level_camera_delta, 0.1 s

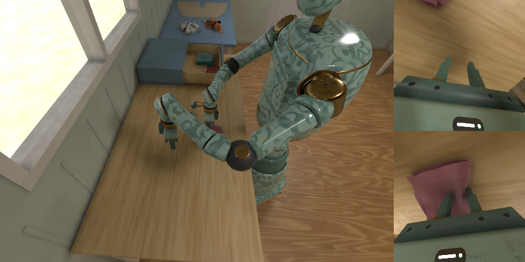R 77 793 666, -1 99 -16, 8 16 98, 34. L -90 656 474, 0 100 0, 9 0 -100, 40. Base. Camera 813, 1 77 63, 100 -2 0

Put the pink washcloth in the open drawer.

R500503495501500499494 L499501500500500500500 B500500500
